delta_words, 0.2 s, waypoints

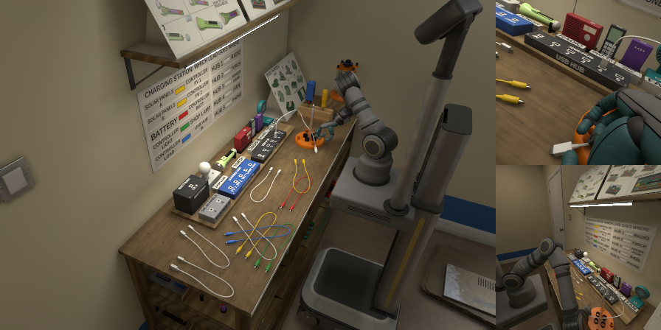R 372 934 1454, -16 90 -40, -93 0 38, 12, tips 14 22 91, 15 57 92, 5 37 63. Base. Camera 1002, 0 60 80, 100 0 0

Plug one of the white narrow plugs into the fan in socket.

R left 11 down 15 away 5 tipaway 5 ccw 12 tipright 1 open 1t500500500i500500500m500500500 B500499500
